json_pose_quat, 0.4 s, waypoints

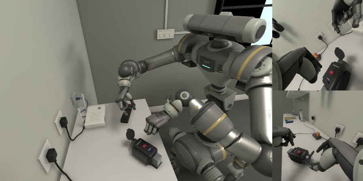R 613 -20 1017, -24 53 -81, 91 42 0, 24, tips 13 14 105, 13 65 105, 5 37 62, -8 33 55, -18 32 50. L 590 118 989, 34 0 -94, -94 0 -34, 0, tips 17 -37 68, 15 -39 104, 5 -37 63, -9 -34 56, -19 -33 50. Camera 802 503 1453, -34 -79 -51, -91 42 -4
{"right": {"position": [0.613, -0.020, 1.017], "rotation": [0.259, -0.514, -0.800, -0.168], "gripper": 0.024, "thumb": [0.013, 0.014, 0.105], "index": [0.013, 0.065, 0.105], "middle": [0.005, 0.037, 0.062], "ring": [-0.008, 0.033, 0.055], "little": [-0.018, 0.032, 0.050]}, "left": {"position": [0.590, 0.118, 0.989], "rotation": [0.120, -0.696, 0.697, -0.122], "gripper": 0.000, "thumb": [0.017, -0.037, 0.068], "index": [0.015, -0.039, 0.104], "middle": [0.005, -0.037, 0.063], "ring": [-0.009, -0.034, 0.056], "little": [-0.019, -0.033, 0.050]}}

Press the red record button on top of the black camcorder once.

{"right": {"position": [0.612, -0.020, 1.016], "rotation": [0.260, -0.514, -0.800, -0.167], "ring": [-0.008, 0.034, 0.055]}, "left": {"position": [0.561, 0.121, 1.020], "rotation": [0.120, -0.696, 0.698, -0.121], "thumb": [0.018, -0.037, 0.068], "index": [0.015, -0.040, 0.105], "middle": [0.006, -0.036, 0.063], "ring": [-0.009, -0.034, 0.055], "little": [-0.019, -0.033, 0.051]}}
